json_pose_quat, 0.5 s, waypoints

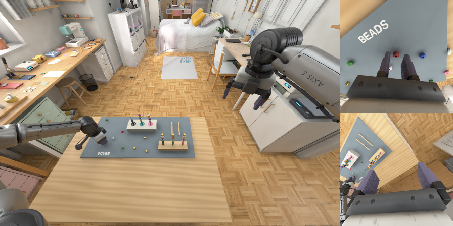R 624 -13 431, 0 0 -100, 0 -100 0, 94. L 294 589 45, 0 0 -100, 14 99 0, 28. Base. Camera 226 41 703, 56 35 -75, 53 -85 0
{"right": {"position": [0.624, -0.013, 0.431], "rotation": [0.000, -1.000, 0.000, 0.000], "gripper": 0.094}, "left": {"position": [0.294, 0.589, 0.045], "rotation": [0.002, 0.068, 0.998, -0.001], "gripper": 0.028}, "base": [0.000, 0.000, 0.000]}

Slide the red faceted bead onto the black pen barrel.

{"left": {"position": [0.294, 0.587, 0.022]}}
